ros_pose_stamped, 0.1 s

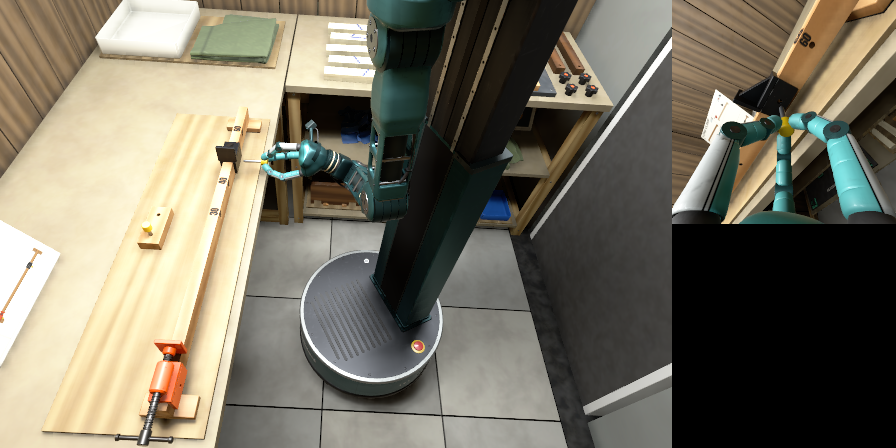R 254 -270 54, 87 -46 -16, -14 7 -99, 13, tips 0 -12 152, 14 8 152, -14 8 152. Base. Camera 469 527 843, -29 -53 -79, -90 43 5
pose: {position: {x: 0.2537, y: -0.2697, z: 0.0544}, orientation: {x: -0.395, y: 0.651, z: -0.555, w: 0.336}}
gripper: {position: 0.0127}
thumb: {thumb_x: 0.0000, thumb_y: -0.0115, thumb_z: 0.1523}
index: {index_x: 0.0137, index_y: 0.0079, index_z: 0.1524}
middle: {middle_x: -0.0143, middle_y: 0.0083, middle_z: 0.1517}
base: {forward: 0.0000, left: 0.0000, turn_left: 0.000}

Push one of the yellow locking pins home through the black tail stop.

pose: {position: {x: 0.2584, y: -0.2731, z: 0.0551}, orientation: {x: -0.381, y: 0.649, z: -0.568, w: 0.333}}
gripper: {position: 0.0000}
thumb: {thumb_x: 0.0010, thumb_y: 0.0036, thumb_z: 0.1443}
index: {index_x: -0.0063, index_y: -0.0061, index_z: 0.1394}
middle: {middle_x: 0.0057, middle_y: -0.0007, middle_z: 0.1407}
base: {forward: 0.0001, left: 0.0000, turn_left: 0.000}
